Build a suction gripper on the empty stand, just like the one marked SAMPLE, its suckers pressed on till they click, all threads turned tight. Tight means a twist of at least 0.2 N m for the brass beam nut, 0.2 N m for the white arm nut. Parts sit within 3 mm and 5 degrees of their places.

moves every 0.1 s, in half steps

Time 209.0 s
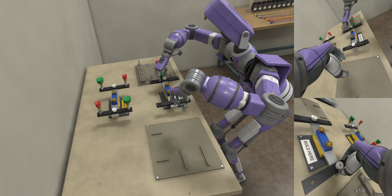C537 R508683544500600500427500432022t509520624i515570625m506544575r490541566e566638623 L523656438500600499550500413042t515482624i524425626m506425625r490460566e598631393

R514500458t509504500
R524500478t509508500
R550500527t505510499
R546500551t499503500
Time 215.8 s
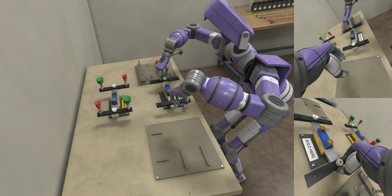C537 R509683546500600500427500432019t515523624i515570626m506544574r490541566e569638625 L522656437500600500550500413042t515482624i524425626m506425625r490460566e598632393

hold
hold
hold
hold
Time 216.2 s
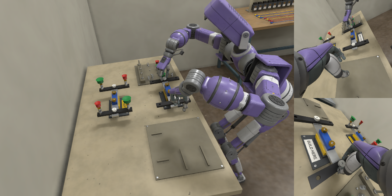C537 R510683545500600500427500432019t515523624i515570625m506544575r490541566e569638625 L523656437500600500550500413042t515482624i524425626m506425625r490460566e598632393

R499502502500492500500
R500502500500482500500
R500502500500476500500
R500502500500472500500
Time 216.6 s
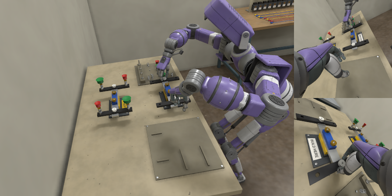C537 R510683545500600500435500424019t515523624i515570625m506544575r490541566e569638625 L523656437500600500550500413042t515482624i524425626m506425625r490460566e598632393

R500502500500476500500
R500500500500482500500
R500500500500490500500
R500500500500496500500
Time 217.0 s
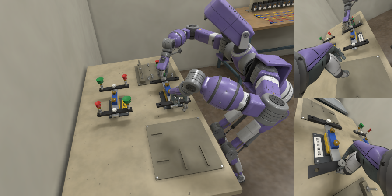C537 R510683545500600500446500416019t515523624i515570625m506544575r490541566e568639624 L523656437500600500550500413042t515482624i524425626m506425625r490460566e598632393

hold
Rt500503500i500498500
Rt500505500i500495500
hold
Rt500505500i500495500
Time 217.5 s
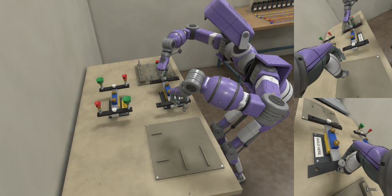C537 R510683546500600500446500416014t515527624i515567625m506544575r490541566e568639624 L523656437500600500550500413042t515482624i524425626m506425625r490460566e598632393

Rt500499500i500495500
Rt500499500i500495500
Ri501494500
Rt500509498i501492498m500500499
Rt502525492i504478491m500500497r500500497
Rt504537484i507466482
R500502500500502500500t504539482i507463480m500500497r500500497
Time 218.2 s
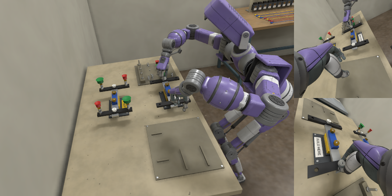C537 R510683545500600500446500416009t515529624i516562625m506544572r490541564e568639624 L523656437500600500550500413042t515482624i524425626m506425625r490460566e598632393

R500502500500516500500i507463480m500500497r500500497
R500502500500530500500m500500497r500500497
R500502500500536500500t505539482m500500497
R499502502500538500500m500500497r500500497
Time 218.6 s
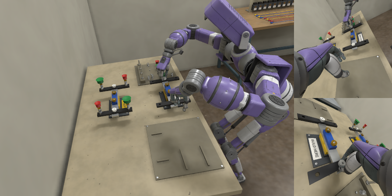C537 R510683545500600500432500427009t512530624i516562625m506544569r490541561e569638625 L523656437500600500550500413042t515482624i524425626m506425625r490460566e598632393

R499502502500538500500
R499502502500536500500t511538482m500500497r500501497
R497502503502536501500e493490496
R499500504502538501500t514538482i506465481m500500497r500501498
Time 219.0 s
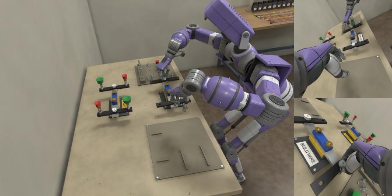C537 R510683545499600499415499448008t508530623i517561625m506544566r490541557e568638624 L523656437500600500550500413042t515482624i524425626m506425625r490460566e598632393

R499500504500538500500
R499500504500536500500t517538482m500501498r500501499
R498500506503522499500
R498500506503510499500t520538481
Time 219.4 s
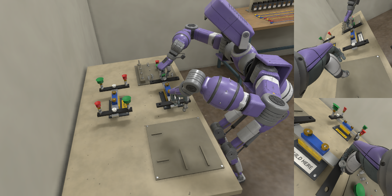C537 R510683545500600499405499468007t505531623i517561625m506545563r490542556e566637622 L523656437500600500550500413042t515482624i524425626m506425625r490460566e598631393

hold
Rt521539481
hold
R499500504500512500500
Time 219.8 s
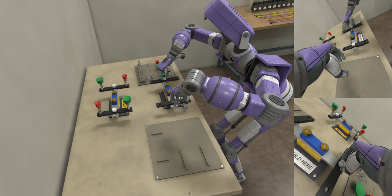C537 R510683545500600500405499469008t507530623i517561625m506545563r490543556e565637622 L523656437500600500550500413042t515482624i524425626m506425625r490460566e598631393

R499500504500520500500t521540480
R499500504503516499500
hold
Rt522540480i506466482
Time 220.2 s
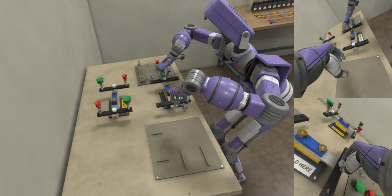C537 R510683545500600500402500478008t508530624i517561625m506545563r490543556e564637621 L523656437500600500550500413042t515482624i524425626m506425625r490460566e598631393

hold
Rt515531488i503473487
Rt505512497i501490497
R501502503500502500500t498500500i501500500
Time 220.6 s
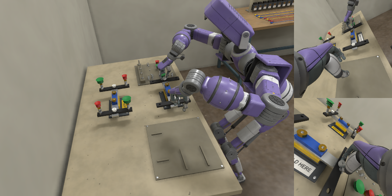C537 R510683545500600500402500478009t510529624i518562625m506545563r490543556e564637621 L523656437500600500550500413042t515482624i524425626m506425625r490460566e598631393

Rt498499500i499501500
R499502502t499498500i499501500
Rt500498500i499502500
Rt502494500i500505500m500499502r500499502
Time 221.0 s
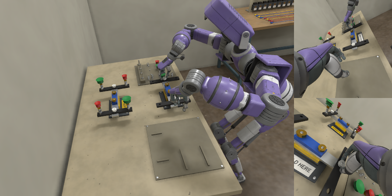C537 R510683546499600500402499479013t508527624i517564625m506545563r490543556e564637621 L523656437500600500550500413042t515482624i524425626m506425625r490460566e598631393

Rt505492500i499510500m500499505r500499505
Rt507492500i498512500m500498507r500498506
Rt507494500i497511500m500499507r500498506
Rt505498500m500500506r500499505
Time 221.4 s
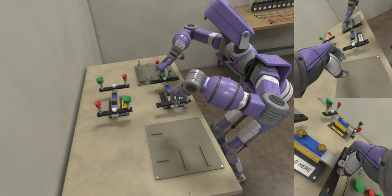C537 R510683546500600500402500479026t515518624i515576625m506543571r490540563e564637621 L523656437500600500550500413042t515482624i524425626m506425625r490460566e598631393

Rt502502500i499501500m500500504r500500504
Rt500509499i501493499
Rt500522496i502479496m500500498r500501499
Rt502533490i505467490m500500497r500500497
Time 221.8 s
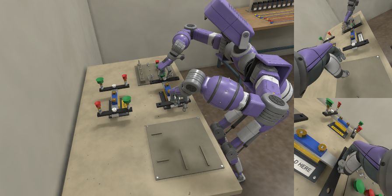C537 R510684546500600500402500479011t516528623i516565623m506543572r490541565e564637621 L523656437500600500550500413042t515482624i524425626m506425625r490460566e598631393

R500496500t502529490i504472490m500500497
R500482500t499492502i499509502m500500502r500499502
R499466497t498489502i498510503m500500502
R499468496t498488501i499511502
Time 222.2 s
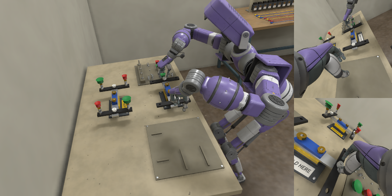C537 R510679545499600500402499479020t515523625i515572626m506543573r490540566e564636621 L523656437500600500550500413042t515482624i524425626m506425625r490460566e598631393

R501488496500498500500t498494501i499505501m500500502
Rt500500499i500499500
Rt500503500
R500500500i500497499
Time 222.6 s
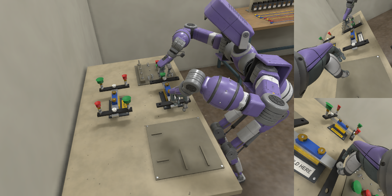C537 R510679545500600500402500478022t515521624i515573626m506543574r490540566e564635620 L523656437500600500550500413042t515482624i524425626m506425625r490460566e598631393

R503502484500494500500
R507506460500486500500
R508510435500480500500
R510514419500474500500
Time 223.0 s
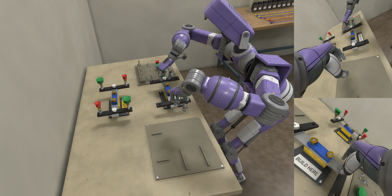C537 R511680535500600500405500467021t515522625i515571625m506543574r490540566e559636616 L523656438500600499550500413042t515482624i524425626m506425625r490460566e598631393

R510512423500474500500
R509510440500478500500e470496463
R506504468498488499500
R501502490
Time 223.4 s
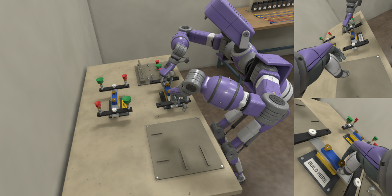C537 R513682524500600500411500455021t515522625i515571625m506543574r490540566e553635609 L523656437500600500550500413042t515482624i524425626m506425625r490460566e598631393

R500502500
R500500500t500501500
Rt500505500i500496500
hold
Rt500506499i500496500
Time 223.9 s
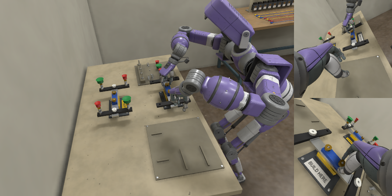C537 R513682524500600500411500455016t515525625i515569625m506543574r490540566e553636609 L523656437500600500550500413042t515482624i524425626m506425625r490460566e598631393

Rt500505500i500496500
Rt500505500i500496500
Rt500499500i500496500
Ri500495500
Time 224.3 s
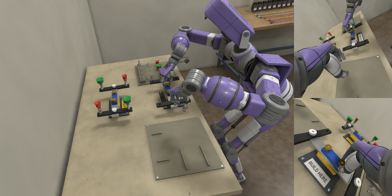C537 R513682524500600500411500455012t515527625i515566626m506543574r490540566e553636609 L523656437500600500550500413042t515482624i524425626m506425625r490460566e598631393

Rt501512497i501490498m500501499r500500499
Rt503527491i504477491m500500497r500500497
Rt505540483i507465482
R500500500500510500500t505540481i507464480m500500497r500500497
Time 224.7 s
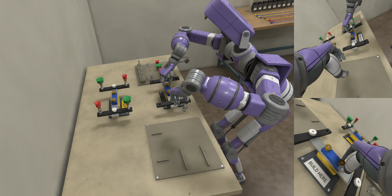C537 R513682524500600500410500456008t515530624i516563625m507543572r490540563e553636609 L523656437500600500550500413042t515482624i524425626m506425625r490460566e598631393

R500500500500526500500t505540481i507464480m500500497r500500497
R500500500500536500500m500500497
R500500500500538500500t507539481m500500497r500500497
R500500500502538501500m500500497r500500497
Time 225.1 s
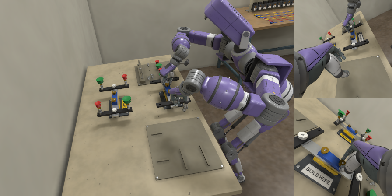C537 R513682524500600500402500481008t512530624i516563625m507544568r490540560e550635605 L523656437500600500550500413042t515482624i524425626m506425625r490460566e598631393

R500500500502536501500e481490473
R499498502500526500500t510539481i506465481m500500497r500501498
R499498502
hold
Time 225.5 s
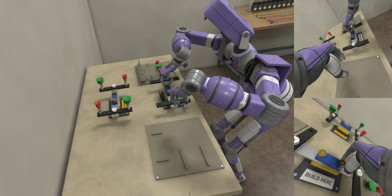C537 R513682524500600500400500495008t512530624i516563625m507544565r490541558e547634601 L523656437500600500550500413042t515482624i524425626m506425625r490460566e598631393

Rt511540480m500501498r500501499
hold
R500500500500508500500
R500500500500516500500m500501499r500501499
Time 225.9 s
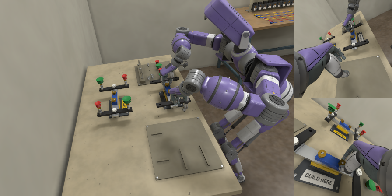C537 R513682524500600500400500499009t513530624i516563625m507545563r490542557e547634601 L523656438500600500550500413042t515482624i524425626m506425625r490460566e598631393

R500500500500514500500
R500500500500508500500
hold
hold
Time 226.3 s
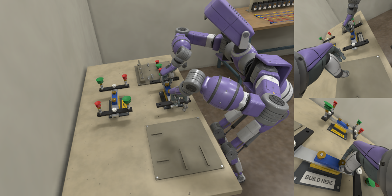C537 R513682524500600500400500504009t513530624i516563625m507545563r490542556e546634599 L523656437500600500550500413042t515482624i524425626m506425625r490460566e598631393

R500500500502516501500
R500500500502528501500t511540480i506465482r500501500
R500500500500522500500
hold
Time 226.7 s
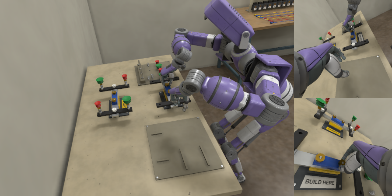C537 R513682524500600500402500518009t514530624i516563625m507545563r490543556e544634596 L523656437500600500550500413042t515482624i524425626m506425625r490460566e598631393

hold
hold
R500500500500516500500
R500500500500528500500e488494471
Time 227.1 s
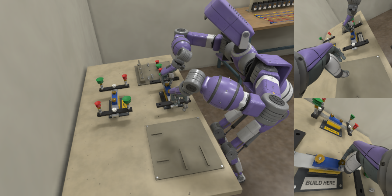C537 R513682524500600500403500525009t514530624i516563625m507545563r490543556e543634594 L523656438500600499550500413042t515482624i524425626m506425625r490460566e598631393

R498500499500522500500
Rt511540480
R500500500
hold
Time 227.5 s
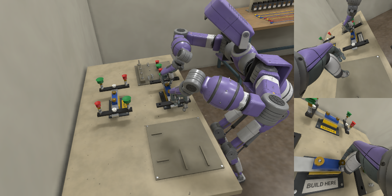C537 R513682524500600500405500531009t513530624i516563625m507545563r490543556e542633592 L523656438500600500550500413042t515482624i524425626m506425625r490460566e598631393

R500500500500504500500t513540480
R500500500500516500500e495486484
R500500500501528498500e490476472
R498500499501522498500
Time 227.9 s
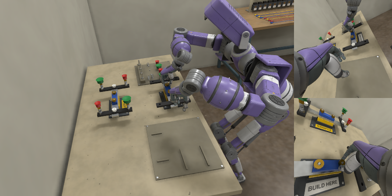C537 R513682524500600500410500543009t514530624i516563625m507545563r490543556e542631589 L523656437500600500550500413042t515482624i524425626m506425625r490460566e598632393

hold
R500500500
hold
R500500500500504500500t513541479
R500500500500518500500e497484482
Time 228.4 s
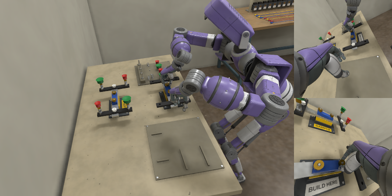C537 R513682524500600500410500544009t514530624i516563625m507545563r490543556e541630588 L523656438500600500550500413042t515482624i524425626m506425625r490460566e598631393

R500500500500528500500e495472469
R498500499500520500500
R498500499500508500500
hold
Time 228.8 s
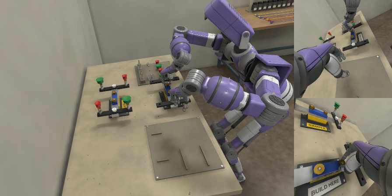C537 R513682524500600500417500556009t513530624i517563625m507545563r490543556e541627585 L523656437500600500550500413042t515482624i524425626m506425625r490460566e598631393

hold
R500500500500514500500t515541479e499486485
R500500500500524500500e499472477
R498500499500518500500
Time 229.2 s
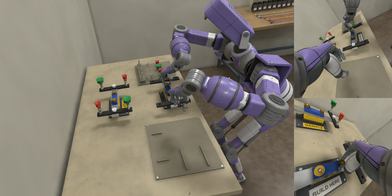C537 R513682524500600500422500562009t513530624i517563625m507545563r490543556e541624583 L523656438500600499550500413042t515482624i524425626m506425625r490460566e598631393

hold
hold
hold
Rt513532486i504473488
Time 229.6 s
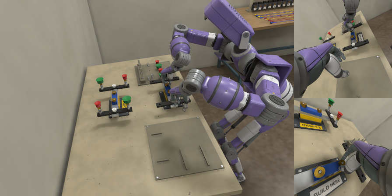C537 R513682524500600500423500564009t513530624i517563625m507545563r490543556e541623582 L523656437500600500550500413042t515482624i524425626m506425625r490460566e598632393

Rt505512497i501490497
Rt500499500i501500500
Rt500499500i501501500
R500502500t500499500i500502500
Rt501498500i500502500
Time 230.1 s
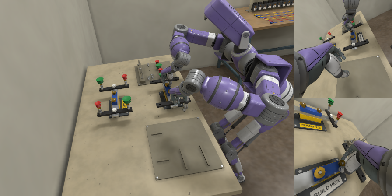C537 R513682524500600500424500565013t512527624i516565625m507545563r490543556e541623582 L523656437500600500550500413042t515482624i524425626m506425625r490460566e598632393

Rt501494500i500506500m500499502r500499501
Rt503491500i500508500m500499505r500498505
Ri499506500m500499506r500497507
Rt503494500i499502500m500500506r500498507
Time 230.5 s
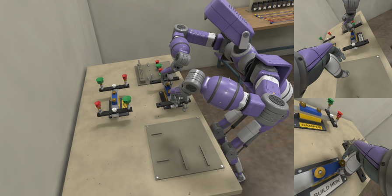C537 R513682524500600500424500565024t515519624i516573625m507544568r490541562e540623582 L523656437500600500550500413042t515482624i524425626m506425625r490460566e598632393

Rt501500500m500500506r500499505
Rt500502500m499499505r500500503
Rt499503500
Rr500500501
Rm500500501
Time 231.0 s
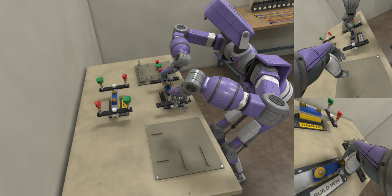C537 R513682524500600500424500565022t515521624i516572625m506543573r490540566e540624582 L523656437500600500550500413042t515482624i524425626m506425625r490460566e598632393

R500496500t500501500
R500478500e507472498
R501460498500498500500e513454500
R502460492500486500500e512464502
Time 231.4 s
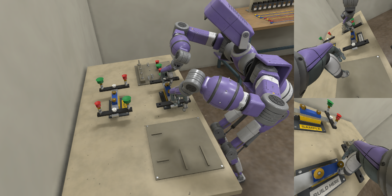C537 R513678524500600500423500564021t515522624i516572625m506543574r490540566e542618582 L523656437500600500550500413042t515482624i524425626m506425625r490460566e598631393

R502472488500472500500e510482509
R501486485500464500500e508492515
R501494484500464500500
R504500482500462500500
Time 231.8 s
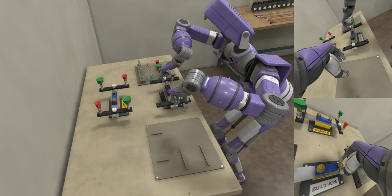C537 R513674521500600500410500545021t515522624i516572625m506543574r490540566e543616584 L523656438500600500550500413042t515482624i524425626m506425625r490460566e598631393

R504502482500462500500
R502502482500462500500
R501502484500462500500
R503502484498462499500
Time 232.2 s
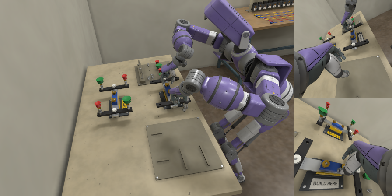C537 R514674517500600501401500517021t515522624i516572625m506543574r490540566e544618588 L523656437500600500550500413042t515482624i524425626m506425625r490460566e598631393

R503502484498464499500
R504502482500462500500
R502502482500462500500
R501500484500462500500
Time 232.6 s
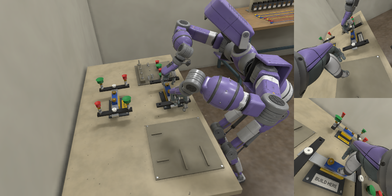C537 R514675513500600500401500488021t515522624i516572625m506543574r490540566e545620592 L523656437500600500550500413042t515482624i524425626m506425625r490460566e598631393

R503500484498462499500
R503502484498464499500
R501504484500464500500
R501506484500464500500
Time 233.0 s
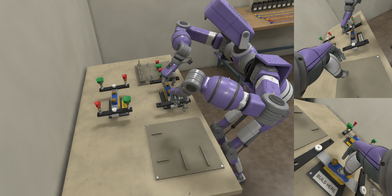C537 R515675510500600501408500461021t515522624i516572625m506543574r490540566e546623595 L523656438500600500550500413042t515482624i524425626m506425625r490460566e598631393

R503508484498462499500
R503512484498462499500
R501514484500466500500e499512504
R502522488500476500500e498510499
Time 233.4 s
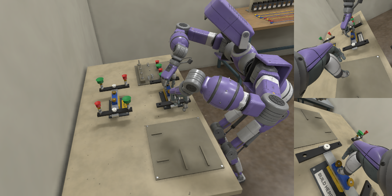C537 R515677506500600500422500437021t515522624i516572625m506543574r490540566e546626596 L523656438500600500550500413042t515482624i524425626m506425625r490460566e598631393

R502528492500486500500e497514501
R501520498e499510504
R500506500498498499500
R500502500
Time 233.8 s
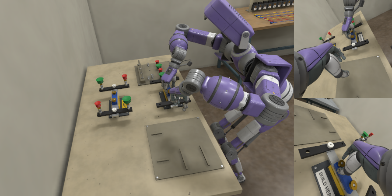C537 R516681505500600500427500432021t515522624i516572625m506543574r490540566e545628597 L523656438500600500550500413042t515482624i524425626m506425625r490460566e598631393

R500502500500500500500
R500500500500502500500
R500500500500508500500
R500502500500514500500
